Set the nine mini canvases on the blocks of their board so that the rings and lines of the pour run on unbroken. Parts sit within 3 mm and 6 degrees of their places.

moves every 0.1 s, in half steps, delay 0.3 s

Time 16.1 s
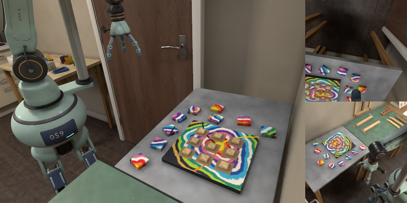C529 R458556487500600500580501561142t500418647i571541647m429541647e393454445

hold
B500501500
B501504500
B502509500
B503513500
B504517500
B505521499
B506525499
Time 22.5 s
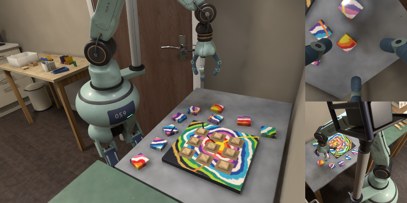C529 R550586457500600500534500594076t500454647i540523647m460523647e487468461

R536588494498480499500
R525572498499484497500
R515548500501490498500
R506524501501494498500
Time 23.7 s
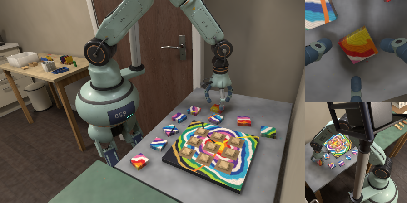C529 R563617453500600500511500599072t500455647i538522647m462522647e507488457

R500518500
R500516500t500490502i513507503m488507502
Rt500494501i506503501m495503501
Rt500499500i502501500
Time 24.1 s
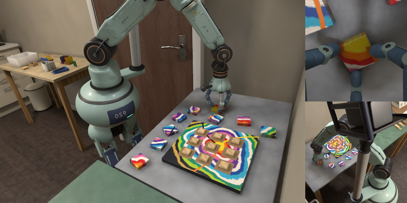C529 R563621453500600500511500599052t500465645i529517645m471517645e509490457

Ri499500500
Rt500501500i499500500
R503500497498504499500
R504500495498508499500
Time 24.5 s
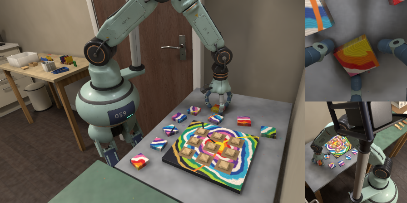C529 R563622453500600500511500599070t500457646i537521647m463521647e510491457

hold
R501500498
hold
hold
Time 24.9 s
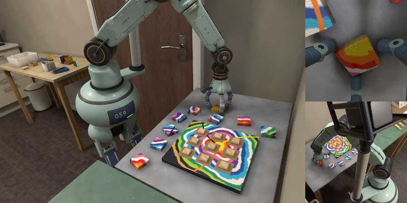C529 R563622453500600499514501599069t500458647i536521647m463521647e510491457

R500500500503502499500t500505500i496497500m504497500
hold
R500500500t500505500i496497500m504497500
Rt500505500i496498500m505498500
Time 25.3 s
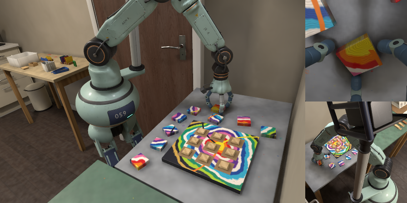C529 R563622452500600500515500599067t500459647i536521647m464521647e510491457

Rt500505500i496498500m505498500
Rt500501500i499500500m501499500
Rt500503499i495497499m505496499
Rt500504499i494497498m506495498
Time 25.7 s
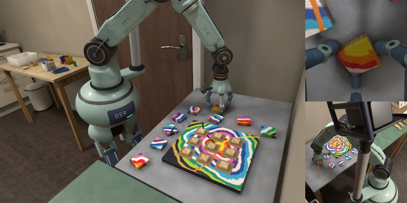C529 R563622453501600500515500599057t500465647i532518647m468519647e510491457

R500498500t500506499i493496498m507495498
R500492500i495497499m506496498
R500480500500508500500
R499468497500518500500i498499500m505495499
R495456491502534501500
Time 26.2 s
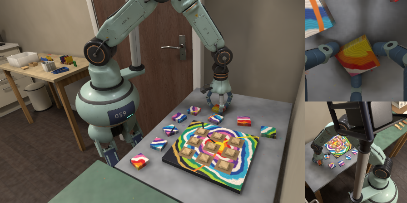C529 R563622452501600500515500599053t500465647i528516646m470518647e509490457

R491448481502548501500
R487454466499562502500
R482468452499570502500
R479482445502574501500
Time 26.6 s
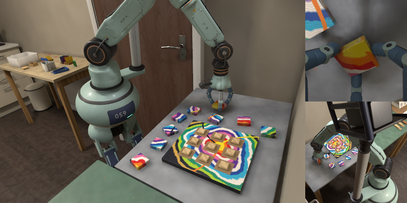C529 R563614451501600501534499594052t500466647i528516646m470518647e505485456

R478494440502574501500
R477498439500574500500
R477500439500572500500m504494498
R477500439499574502500
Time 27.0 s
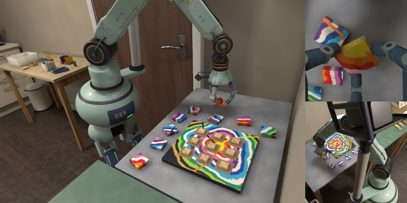C529 R559608441500600501576499564052t500466647i528516646m470518647e500482451

R478500442499574502500
R478502442500572500500
R477500439500574500500
R477500439500574500500
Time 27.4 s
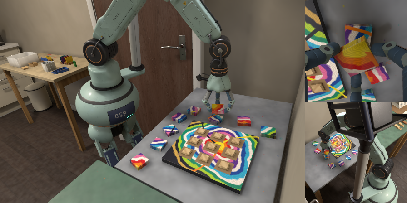C529 R553608428500600500599500514052t500466647i528516646m469517646e497481445

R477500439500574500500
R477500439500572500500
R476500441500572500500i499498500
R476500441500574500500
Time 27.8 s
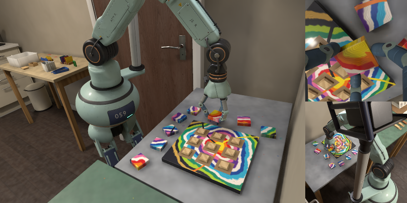C529 R548608414500600501591500459052t500466647i528516646m469517646e494482439

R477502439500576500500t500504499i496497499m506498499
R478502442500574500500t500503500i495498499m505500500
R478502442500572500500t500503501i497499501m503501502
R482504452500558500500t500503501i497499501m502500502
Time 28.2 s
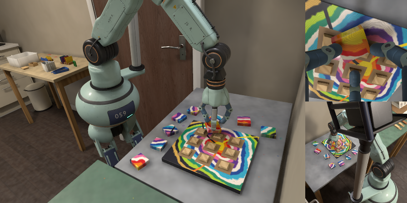C529 R543608401501600501556500417044t500470646i527515646m473513645e491483433

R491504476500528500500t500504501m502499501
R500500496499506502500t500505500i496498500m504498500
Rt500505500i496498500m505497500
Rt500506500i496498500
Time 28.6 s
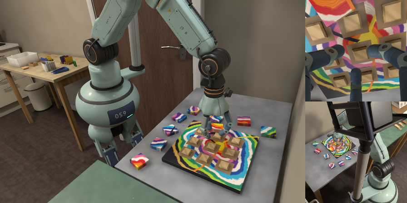C529 R539609390501600501513501401037t500474647i523513647m477513647e490485428

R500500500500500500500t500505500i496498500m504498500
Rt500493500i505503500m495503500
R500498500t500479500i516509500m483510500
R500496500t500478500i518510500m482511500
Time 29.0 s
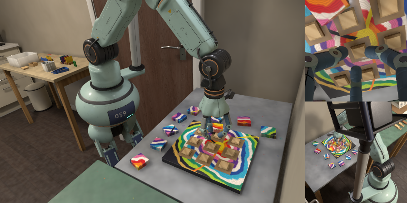C529 R539609390500600500512500401026t500480647i519511647m482510647e490485428

R500494500
R500492500
R500488500
R500486500m499500500
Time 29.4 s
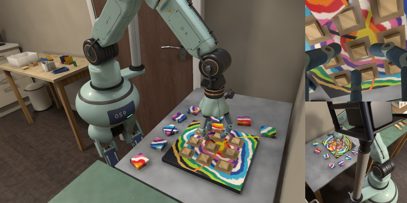C529 R539608390500600500512500401060t500461647i532519647m468519647e490485429

R500486500
R500488500
R500488500
R500486500
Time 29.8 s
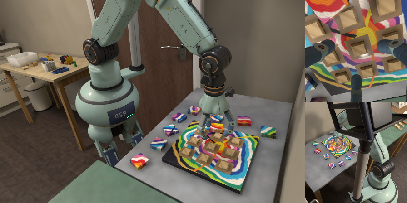C529 R539606390500600500512500401068t500458647i536521647m464521647e489483429

R500486500
R500488500
R500488500
R500488500
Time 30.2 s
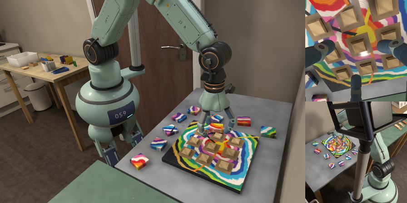C529 R539603390500600500512500401068t500458647i536521647m464521647e488482430

R500492500
R500496500
hold
hold
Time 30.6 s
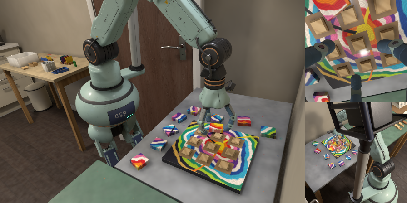C529 R539600390500600500512500401068t500458647i536521647m464521647e487481431

hold
R500490500
R500476500
R502452505498500499500
